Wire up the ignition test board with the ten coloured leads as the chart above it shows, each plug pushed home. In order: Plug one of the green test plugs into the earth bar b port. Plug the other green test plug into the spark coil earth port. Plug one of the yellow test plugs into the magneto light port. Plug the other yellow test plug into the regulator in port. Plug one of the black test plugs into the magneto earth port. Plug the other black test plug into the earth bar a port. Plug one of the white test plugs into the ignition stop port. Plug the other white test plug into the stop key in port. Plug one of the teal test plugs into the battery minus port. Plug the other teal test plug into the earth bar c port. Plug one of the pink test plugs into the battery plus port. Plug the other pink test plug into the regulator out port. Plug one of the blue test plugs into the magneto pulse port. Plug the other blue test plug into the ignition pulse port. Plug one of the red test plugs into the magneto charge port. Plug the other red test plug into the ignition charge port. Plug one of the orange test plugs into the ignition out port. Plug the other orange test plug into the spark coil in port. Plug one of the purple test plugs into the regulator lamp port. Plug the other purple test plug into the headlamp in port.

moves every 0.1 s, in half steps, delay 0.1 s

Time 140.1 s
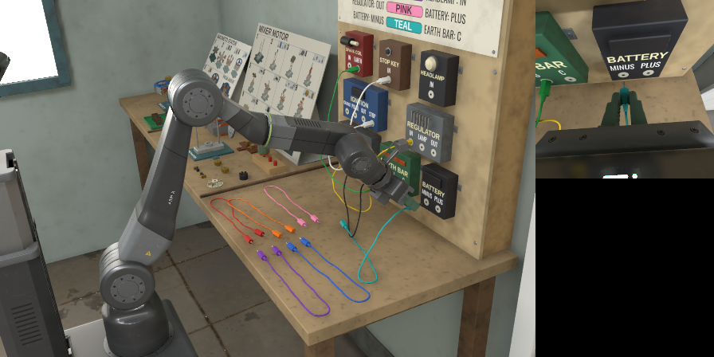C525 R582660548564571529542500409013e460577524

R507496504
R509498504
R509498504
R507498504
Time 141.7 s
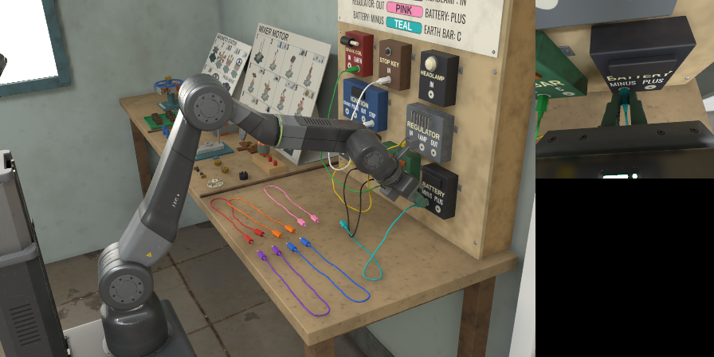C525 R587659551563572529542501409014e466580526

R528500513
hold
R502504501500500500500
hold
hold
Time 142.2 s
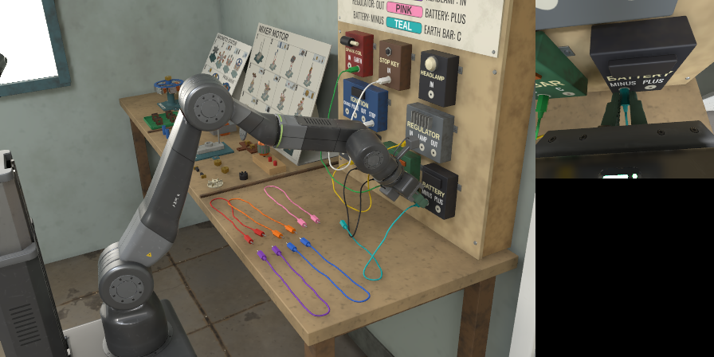C525 R587659551562573529542501409013e466580526

hold
hold
hold
R507502504501500498500
R512500505503500495500
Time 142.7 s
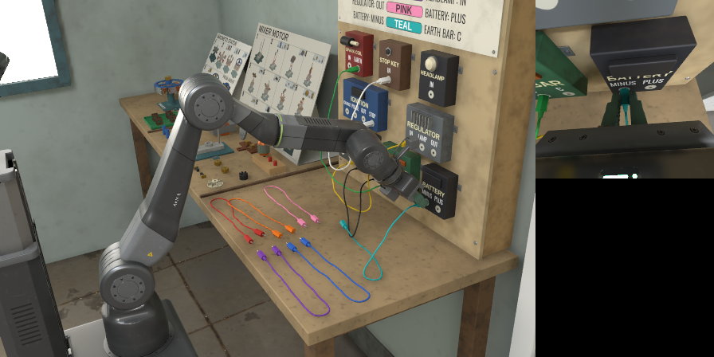C525 R587659551562573529542501409013e466580526

R514500507
R515500509
hold
R514500507
R509500504
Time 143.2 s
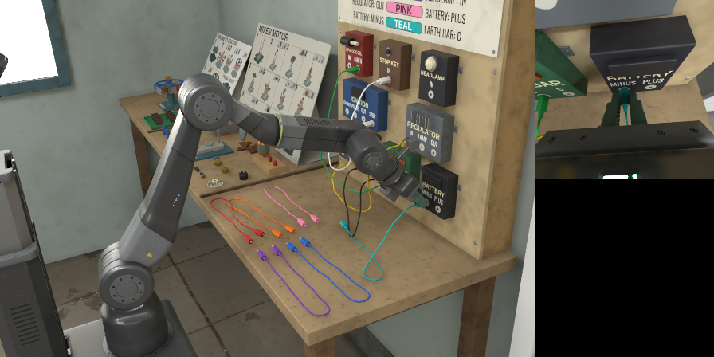C525 R587659551563572529542501409013e466580526

R502500501
R498500501
R498500499501500496513
hold
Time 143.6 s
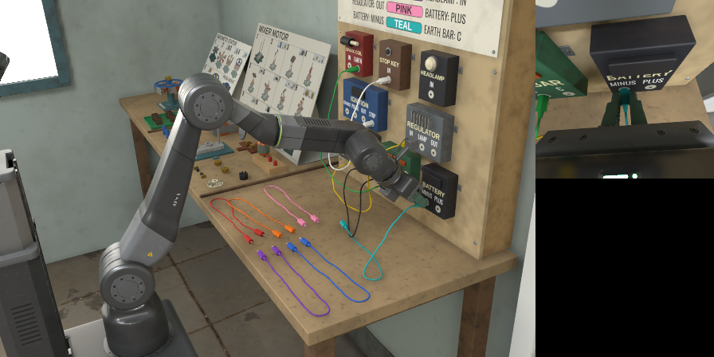C525 R587659551563571530542501409013e465580526

hold
hold
R496494499
R486486495500500500500
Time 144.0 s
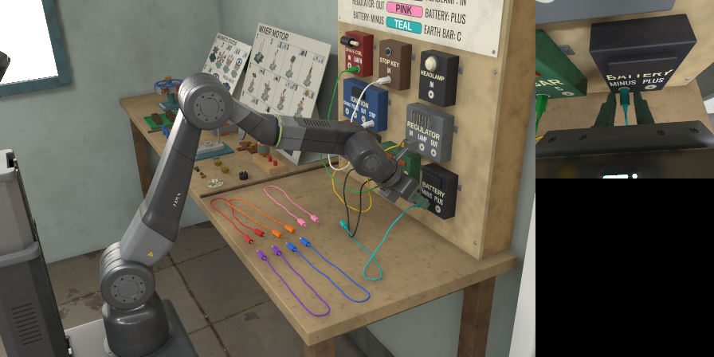C525 R587660551564571530542500409026e465580526

R474476488
R455460479499500502500
R437450473497498505500
R417452468493494512500
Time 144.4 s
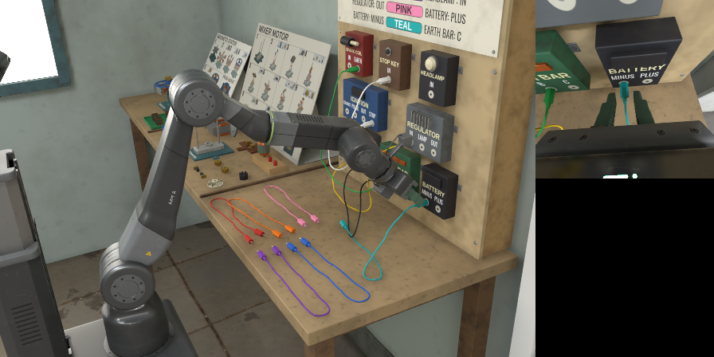C525 R582655548564571529542500409026e459576524

R404464465489486520500
R415488483490468517500
R435510505496454509500
R453522519501446502500
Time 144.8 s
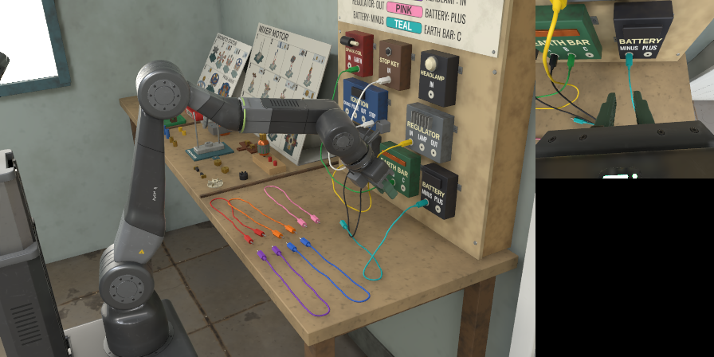C525 R563647542552579532553500415026e445570519

R461524523501444498500
R464528526503444497500
R462530527505446497500
R458532530506446498500
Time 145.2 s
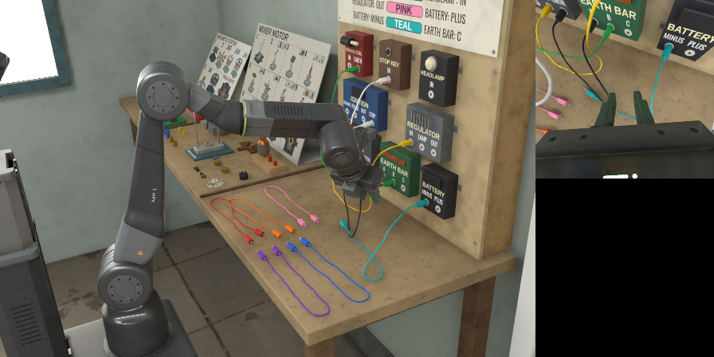C525 R554653547535579551582500443026e447571517

R452538531508446498500
R442548538510446497500
R440556545512448497500
R462556545510452499500
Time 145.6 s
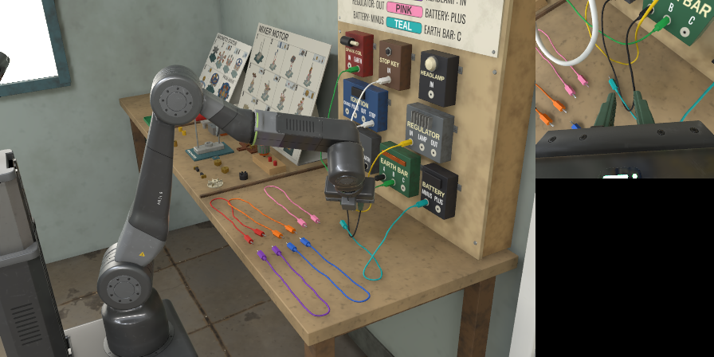C525 R544662554513575565598500481026e454573517

R492552541506460500500
R515540531504470501500
R520526522502480499500
R513512511
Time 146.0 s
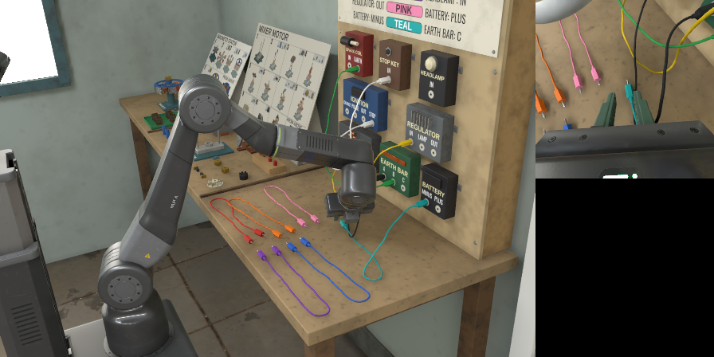C525 R541673563492571570599500511026e467580520

R503502503500498500500
hold
hold
R481500499500494500500
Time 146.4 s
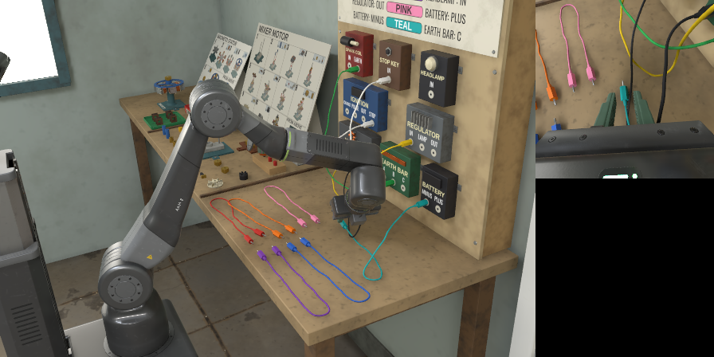C525 R543675565489571570599500516026e470582521

R465502501499490498500
R469508508499492498500
R484514517
R502512514
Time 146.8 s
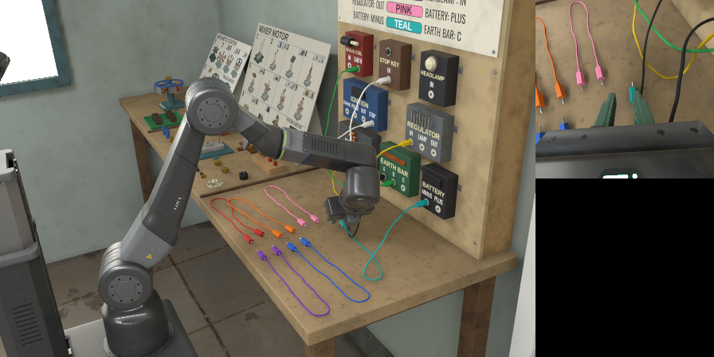C525 R538676565486571569598499521026e468581521

R512502507
R515498502
R513502503
R509510502
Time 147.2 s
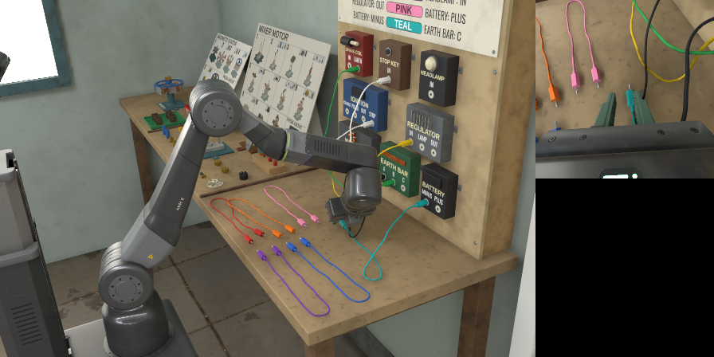C525 R540678568485571569598500521026e471583523

R502516501
R498516501
R496510499
hold
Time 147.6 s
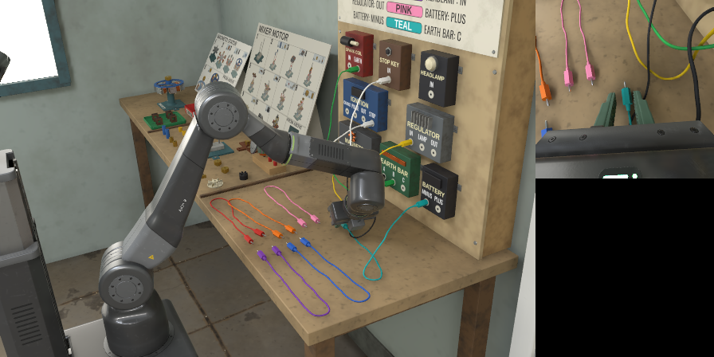C525 R541681568485571569598500521026e473584523

hold
R500498500500500500474
hold
hold
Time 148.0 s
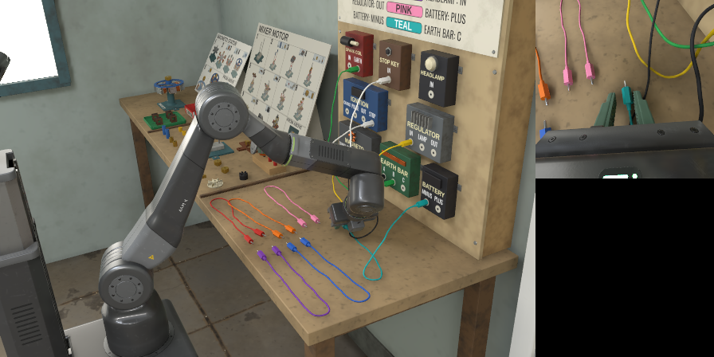C525 R541681568486571569598500521025e473584523

hold
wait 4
R496500499
hold
hold
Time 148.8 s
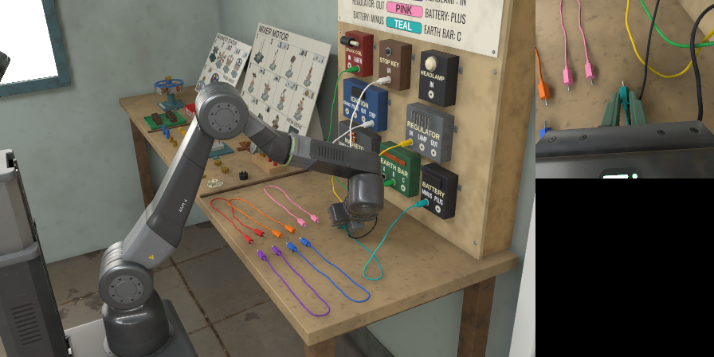C525 R541681568486571569598500521014e473584523

hold
R501478489500510500500
R504454476500524500500
R508436469500536500500
R514430467500544500500
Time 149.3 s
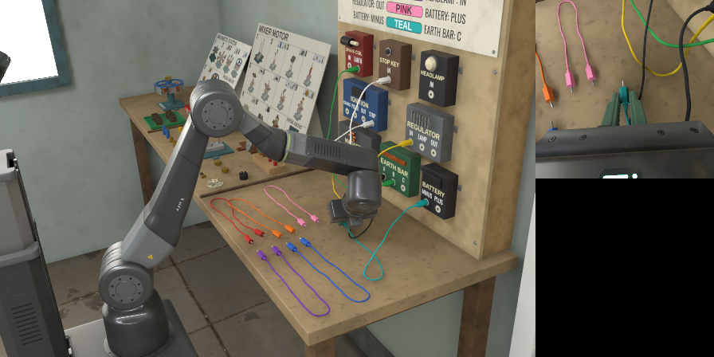C525 R542677565492571570599500512014e469581521

R521434470500548500500
R524442473500548500500
R527452478500548500500
R530456482500550500500
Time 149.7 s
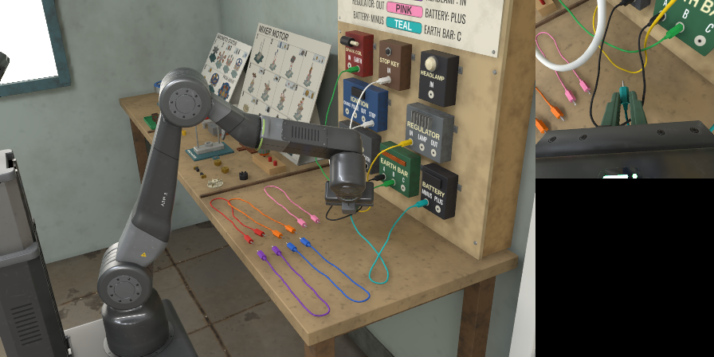C525 R546663559516571569597500477014e455574517

R530460488499550498500
R531464492498548499500
R534472497498548501500
R536480505500548500500
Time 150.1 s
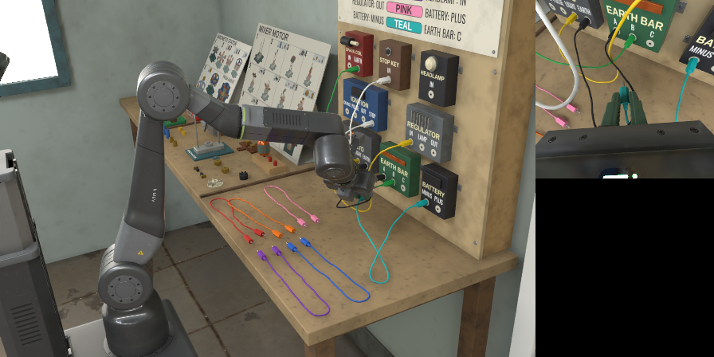C525 R553654556540571558582500443013e446570517

R542494520500550500500
R546504531500548500500
R544520542499540498500
R539530546499532498500
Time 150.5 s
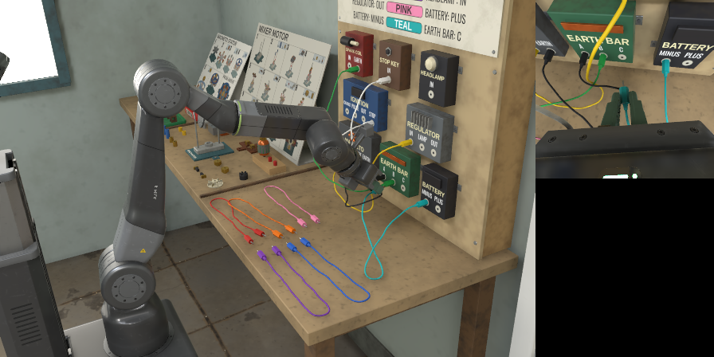C525 R563652559558571540557500418014e445571522

R529532540501520498500
R518526528502510499500
R506514513
R501504502500502500500
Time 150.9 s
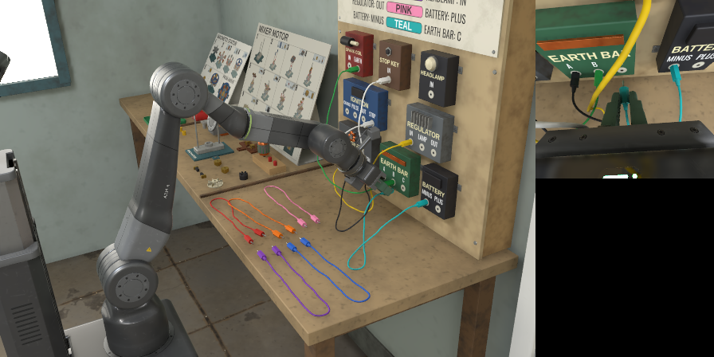C525 R570659568564571530542500409014e452574530

hold
hold
R498498501
hold
R502498501
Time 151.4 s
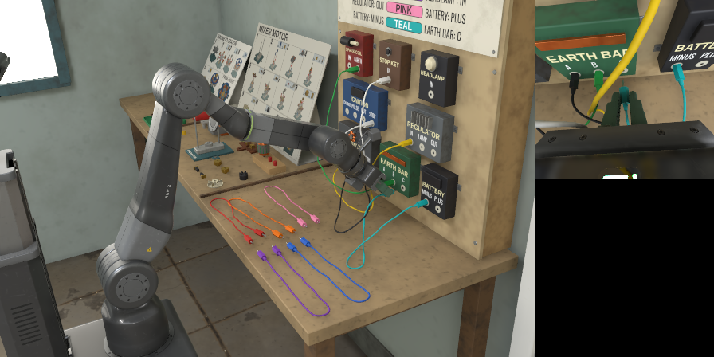C525 R570659568564571529542500409014e453574530

R507498502
R509498504500502500500
R509496504
R507496504
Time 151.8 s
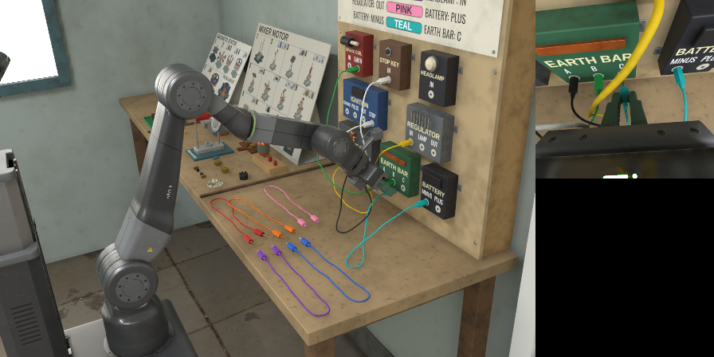C525 R572659569564571529541500409014e454575531

R507498504
R507498504500502500500
R509498504
R509498504
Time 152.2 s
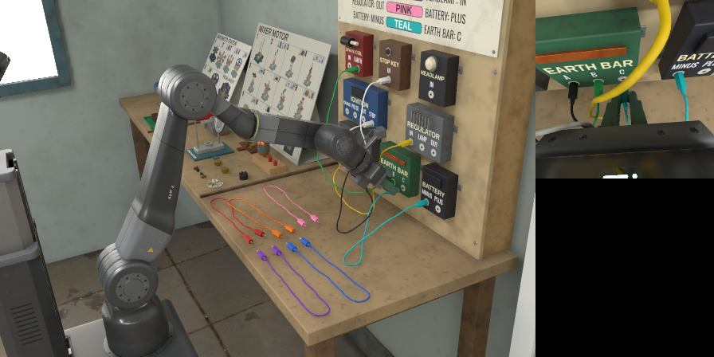C525 R574659570564571528540500408014e455576532

R509498504
R509498504
R512498505
R512498505
